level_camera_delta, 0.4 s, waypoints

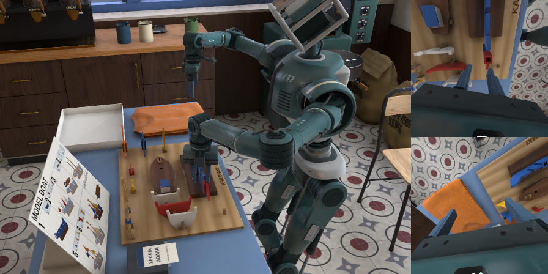R -59 694 1607, -1 100 -1, -11 -1 -99, 110. L -24 808 1119, 0 100 0, 100 0 -7, 34. Base. Camera 1809, -1 50 87, 100 1 0

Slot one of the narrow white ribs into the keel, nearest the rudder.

R500500500 L471508467500550500500 B500500500
